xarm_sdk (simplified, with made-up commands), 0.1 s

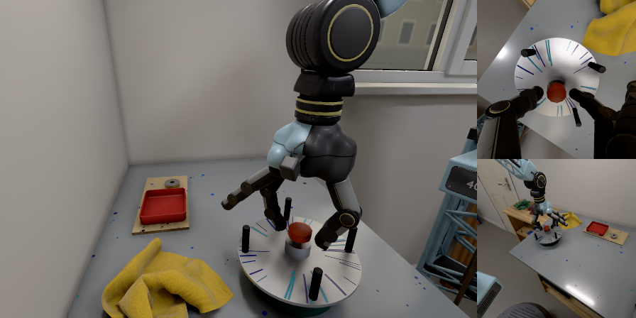R 576 -147 108, 0 0 -100, 43 -90 0, 49, tips 0 -37 176, 30 125 157, 0 35 178, -30 125 157. Camera 836 87 361, -47 -79 -38, -87 50 3
arm.set_servo_cartesian([576.0, -147.2, 108.4, -179.8, -0.1, 25.6])
arm.set_gripper_position(272)
arm.move_thumb(0.0, -37.1, 175.9)
arm.move_index(30.3, 124.5, 156.9)
arm.move_middle(0.0, 34.9, 178.2)
arm.move_ring(-30.3, 124.7, 156.7)

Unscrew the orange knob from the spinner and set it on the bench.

arm.set_servo_cartesian([575.5, -146.8, 108.4, -179.8, -0.1, 1.0])
arm.set_gripper_position(269)
arm.move_thumb(0.0, -36.7, 175.8)
arm.move_index(30.3, 123.9, 157.7)
arm.move_middle(0.0, 35.3, 178.2)
arm.move_ring(-30.3, 124.8, 156.5)
